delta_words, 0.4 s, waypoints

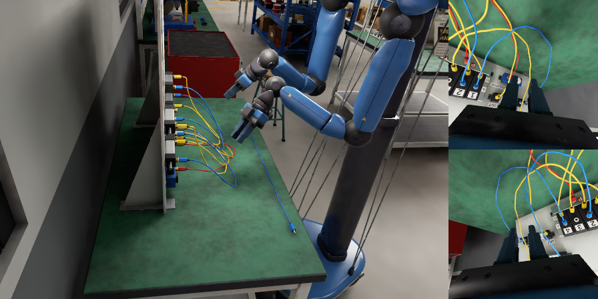R 61 555 1298, -62 77 19, -29 0 -96, 22. L 93 612 1046, -54 77 -34, 54 1 -84, 22. Base. Camera 783, 4 54 84, 100 -7 0

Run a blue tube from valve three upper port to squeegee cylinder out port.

R right 60 down 68 away 30 cw 26 L right 83 down 40 near 111 ccw 27 B500500500
